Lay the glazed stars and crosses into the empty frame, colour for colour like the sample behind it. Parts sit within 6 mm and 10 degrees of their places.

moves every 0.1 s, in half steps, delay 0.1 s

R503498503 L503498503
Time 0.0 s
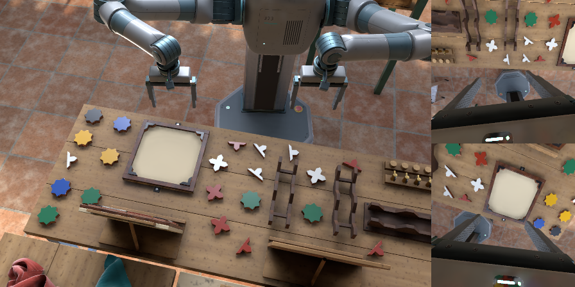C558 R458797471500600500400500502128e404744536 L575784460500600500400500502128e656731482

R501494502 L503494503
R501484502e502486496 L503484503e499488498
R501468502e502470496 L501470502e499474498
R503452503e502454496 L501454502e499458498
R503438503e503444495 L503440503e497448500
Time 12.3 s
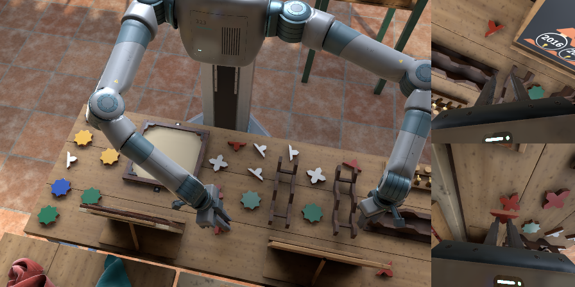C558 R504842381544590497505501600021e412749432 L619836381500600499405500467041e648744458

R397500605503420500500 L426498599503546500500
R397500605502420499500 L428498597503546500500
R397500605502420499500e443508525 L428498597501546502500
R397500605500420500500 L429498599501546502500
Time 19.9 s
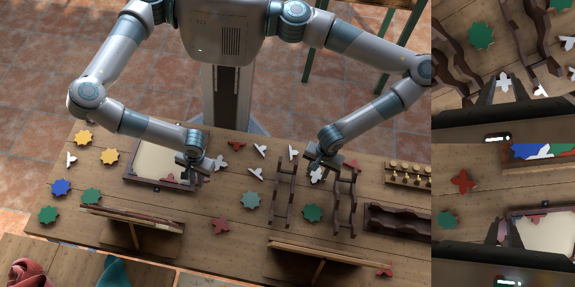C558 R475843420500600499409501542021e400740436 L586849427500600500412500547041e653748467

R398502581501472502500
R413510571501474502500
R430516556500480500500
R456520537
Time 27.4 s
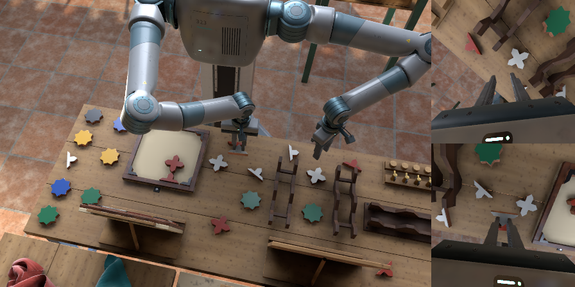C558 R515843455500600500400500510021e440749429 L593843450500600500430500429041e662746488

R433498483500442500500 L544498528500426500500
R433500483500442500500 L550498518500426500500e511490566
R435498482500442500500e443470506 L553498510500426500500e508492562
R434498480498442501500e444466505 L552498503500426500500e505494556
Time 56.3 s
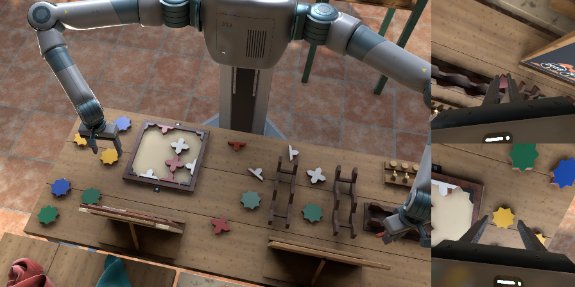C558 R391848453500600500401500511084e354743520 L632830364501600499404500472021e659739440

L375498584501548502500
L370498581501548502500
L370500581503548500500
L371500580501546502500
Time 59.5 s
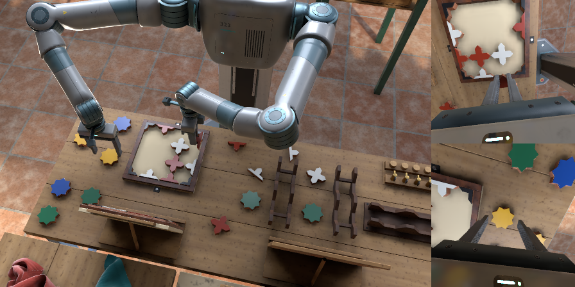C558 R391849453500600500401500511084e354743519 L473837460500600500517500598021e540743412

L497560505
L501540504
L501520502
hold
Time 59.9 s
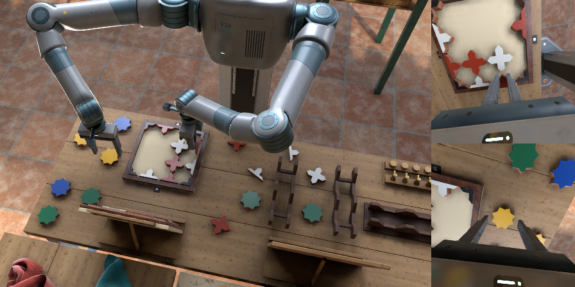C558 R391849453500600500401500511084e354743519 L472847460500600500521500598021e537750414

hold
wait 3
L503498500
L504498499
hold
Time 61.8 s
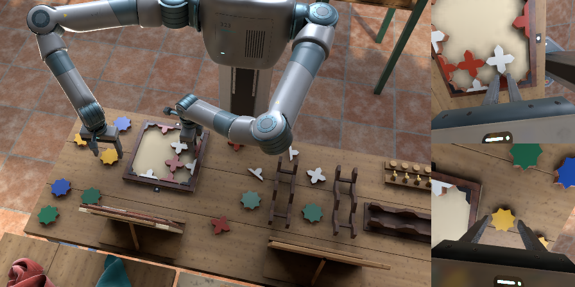C558 R391854453500600500400500510084e355744518 L472853460500600500521500598021e537754415

L501504502
hold
hold
hold
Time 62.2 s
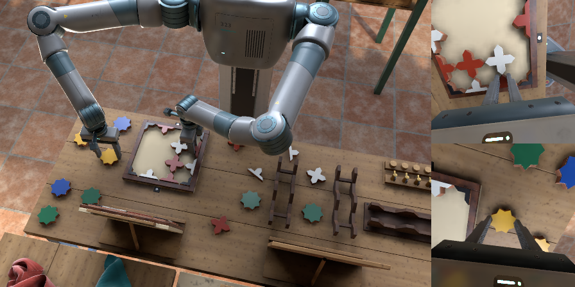C558 R391855453500600499400500510069e355745517 L472854460500600500521500598021e536755415

hold
hold
hold
R501496502 L501494502
R501474502 L501472502
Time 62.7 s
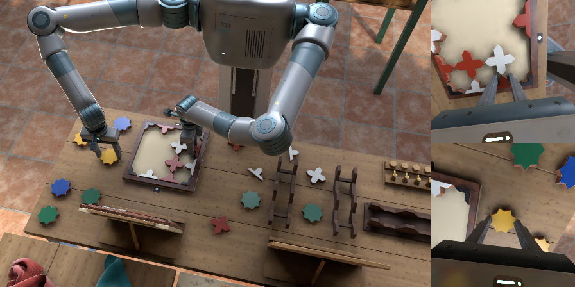C558 R391855453500600500401500510069e355745517 L472854460500600500521500598034e536756415

R504450502500502500500 L506446500500498500500
R514432498500506500500 L520416496500490500500
R530430495501510502500 L542402491500480500508
R549442487501512502500 L575416481500470500500
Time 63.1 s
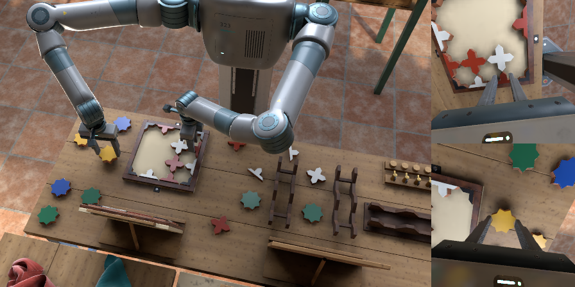C558 R392848452500600499401500512069e354744520 L473846460500600500518500598035e537751414

R565458481500514500500 L606444471500462500500
R574476479500514500500 L629472464500460500500
R578488478500514500500 L638488462500458500500
R580494480500514500500 L639496464500458500500
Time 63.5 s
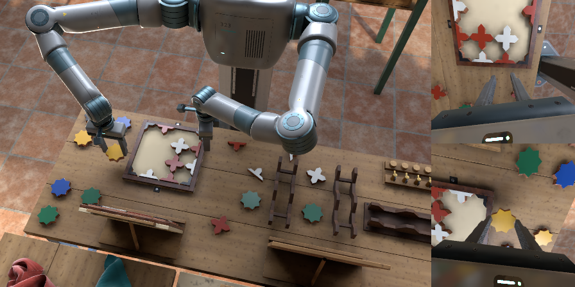C558 R402842449500600500402500519069e355742515 L489837455499600500498500600042e552743409

R580496480500514500500 L641498462502458499500
R580496480499514498500 L641498462500458497500e653490492
R580498480499514498500 L641498462500458497500e656488499
R581498479499514498500 L641500462499458498500
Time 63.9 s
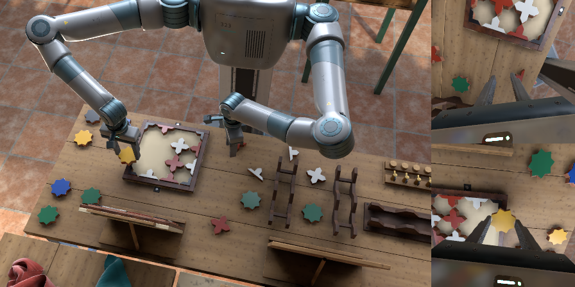C558 R414841446500600500404500527069e358743503 L511836448499600500475500597042e576743405

R581498479500516500500 L641500462500458500500
R581496479500516500500 L641498462500458500500
R581496479500516500500 L641498462500458500500
R580496480500514500500 L641498462499458498500e670488558
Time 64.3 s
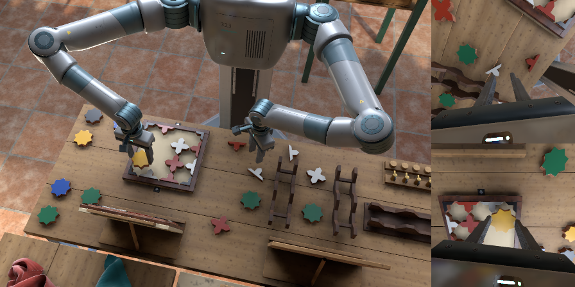C558 R427842442500600500406500535069e362744491 L534836442499600500453499588042e604742408

R580496480500514500500 L641500462500458497500e666484569
R580498480500514500500 L641500462500458497500
R580498480500514500500 L640500461499458498500
R580498480499514498500 L640500461499458498500
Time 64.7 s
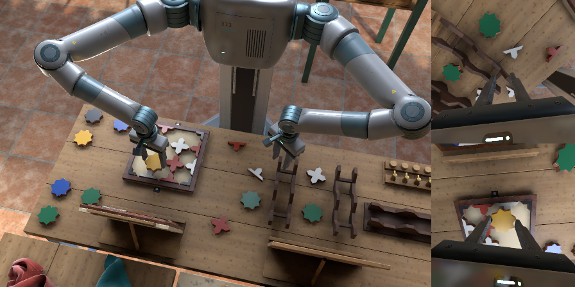C558 R439841438500600500410500543069e369745478 L556836435500600500434500575042e631740418

R581498479499514498500 L638502462500458500500
R580500480499514498500e557510428 L631516466500460500500
R578502478500516500500e559506427 L613534470500464500500
R574508479500514500500 L581552479499472498500e552518556
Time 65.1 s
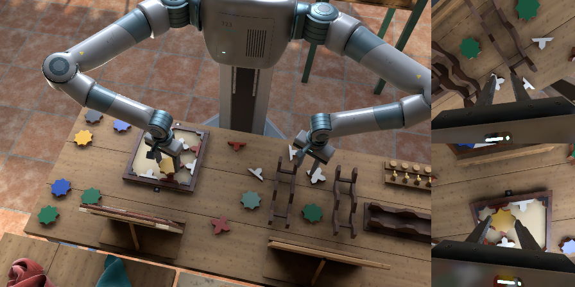C558 R452842435500600500413500550069e377747466 L578838429499600500418499557042e655740436

R565516481500514500500 L548560488499480498500
R545520488 L520552496499488498500
R523520493499506498500 L506538500
hold
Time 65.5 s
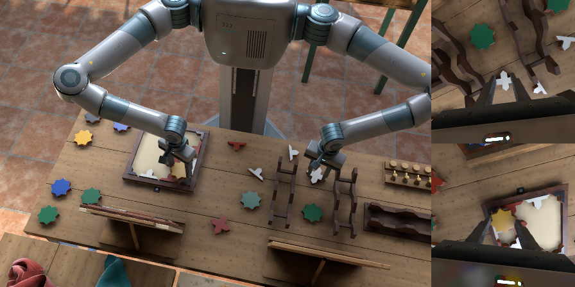C558 R462844432499600500417499556068e385749456 L586847427499600500412499548042e662743444

hold
R498500504
hold
hold
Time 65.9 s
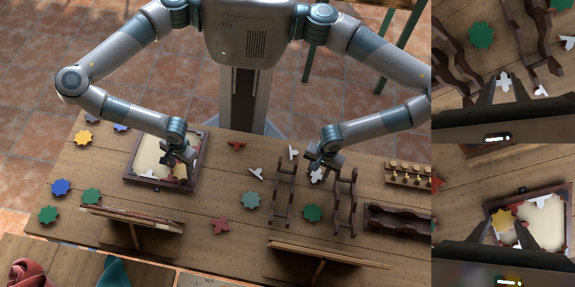C558 R463846432500600500418500557068e386750456 L586849427500600500412500547042e661744443

hold
L498498501
hold
R498498501 L496498501
hold
L496498501
hold
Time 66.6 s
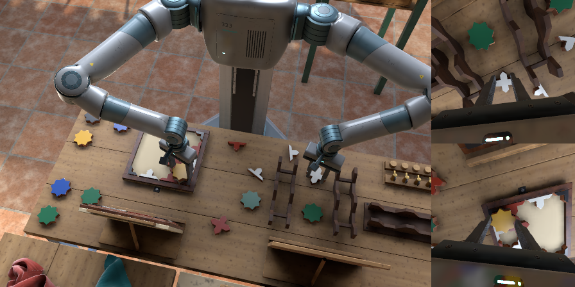C558 R463846431500600500417500556068e386750456 L586849427500600500412500547042e661744443

hold
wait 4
R500500503 L500512503
R500504503 L500522503
R500508503 L500524503
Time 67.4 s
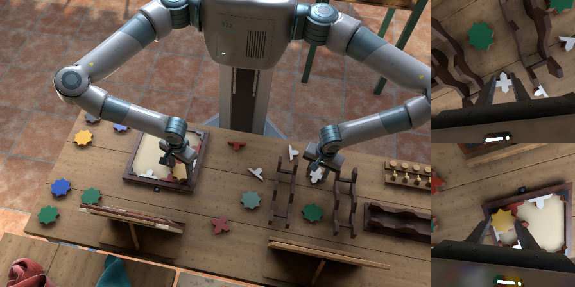C558 R463846432500600500417500556068e386751456 L586849427500600500412500547042e661745443

R498514501 L498520501
R498520501 L498524501
R498524501 L498530501
R500520503 L500528503
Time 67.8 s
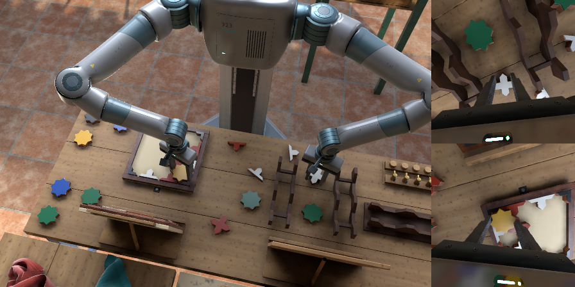C558 R463848431500600500417500556068e386752456 L585854426500600500412500547042e660747442

R500512503500500500510 L500518503500500500469
R500504503500500500508
hold
R498500501
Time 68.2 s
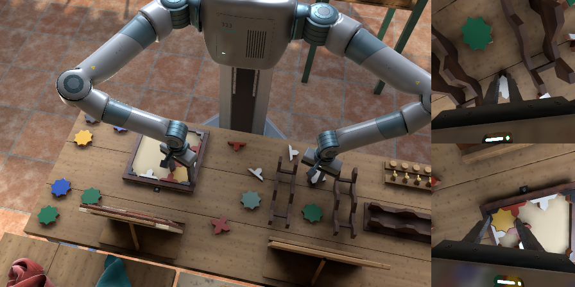C558 R463851432500600500417500556076e387754456 L586857426500600500412500547021e659749441

R498496501 L498496504
R493476498500504500500 L500476503
R483454496500508500500 L498446501
R458448488500516500500 L498408501500498500500e513452512
R432456481500522500508 L493382504500492500500
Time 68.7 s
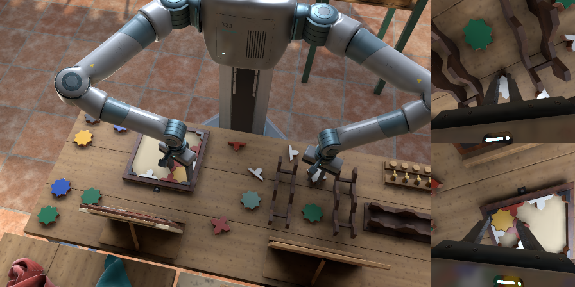C558 R461847431500600500419500559076e386752456 L586852426499600500412500547021e660748442

R413474474500528500500 L468374506502478499500
R402486470500530500500 L437384512502464499500
R400496469500530500500 L399418514502454499500
R398498466500530500500e462488551 L374452518502450499500e391480396
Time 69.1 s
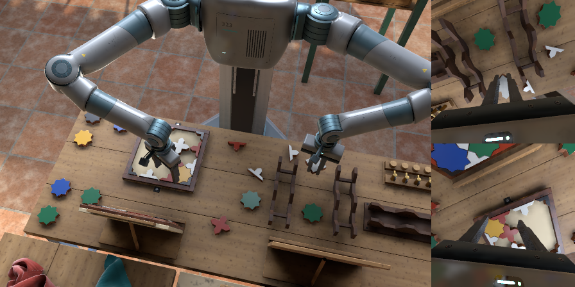C558 R448843427500600500429500570084e378748464 L580833427500600500407500536021e660739442

R399500467500530500500 L358480521500450500500e365494384
R398498469500530500500 L352492523500450500500e349504386
R399498470498530501500 L350498524500448500500e344508396
R400498469498530501500 L349498525501448502500
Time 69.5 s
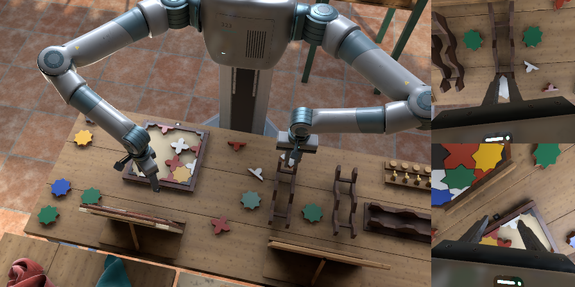C558 R432843421500600500441500581084e372747473 L558830430501600500400501509021e641737425

R400496469498530501500 L350498524500446503500
R400498469500530500500 L350498524500448503500
R400498469500530500500 L352498523498448501500e338520448
R402498468498530501500 L352498523498448501500e335516459
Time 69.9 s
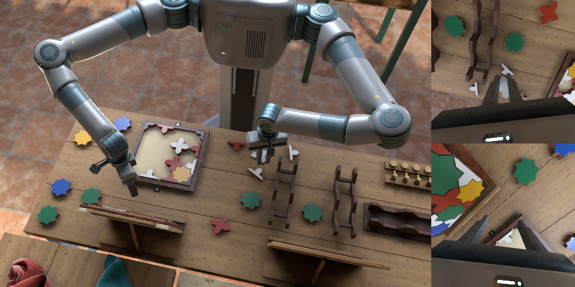C558 R415843416500600500456500590084e368746479 L534830433501600500402501479021e615739411

R402498468498528501500 L350498524498448501500
R402498468500530503500 L350498524500448503500
R400496469500530503500 L351498521500448503500
R402496468500530503500 L353498522500448503500
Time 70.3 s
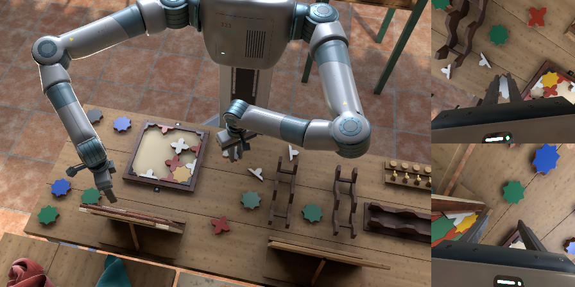C558 R399843410500600500471500596084e366746483 L509830437501600500412501452021e588742405

R402496468498530501500e502500496 L353498522500448503500e354520510
R402496468498530501500e505500490 L352498523498448501500e357516516
R402496468498530501500 L352498523498448501500e354512526
R402496468498530501500 L352498523498448501500
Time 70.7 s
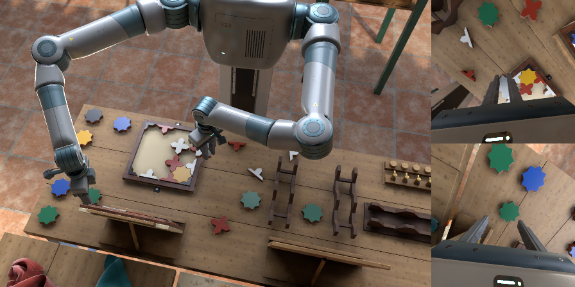C558 R383843405500600500487500599084e365746484 L485830440501600500430501429021e564745406

R402496468500530500500 L352496523500448503500
R403496469500530500500 L353498522500448503500
R402496468498530501500 L355504520500448503500
R403498469500528503500 L359514519498448501500
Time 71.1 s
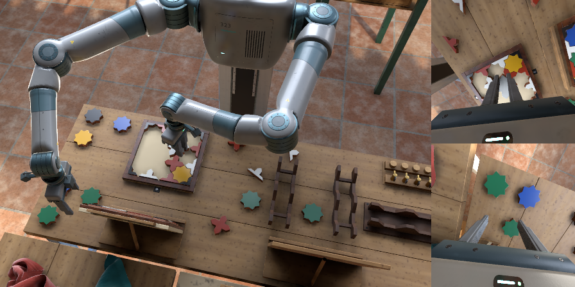C558 R367843399501600500504499600084e367747481 L461830444501600501453501412021e541747412

R403502469500528503500 L386540517498454501500
R406506469500528503500 L419568513497464503500
R420516473498528501500 L458582506498478504500
R437524478498524501500 L483580501
